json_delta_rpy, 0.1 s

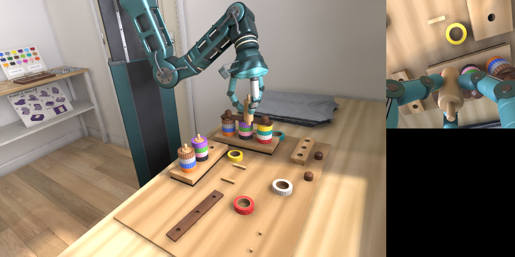R 320 250 166, 1 1 -100, -99 15 0, 22, tips 0 -19 152, 16 9 152, -17 10 152. Base. Camera 893 -65 436, -87 22 -45, 29 95 -10

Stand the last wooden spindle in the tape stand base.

{"arm": {"position": {"x": -9.0, "y": -19.8, "z": -10.0}, "rotation": {"roll": 0.1, "pitch": -0.3, "yaw": 0.2}, "grip": 0.05}}
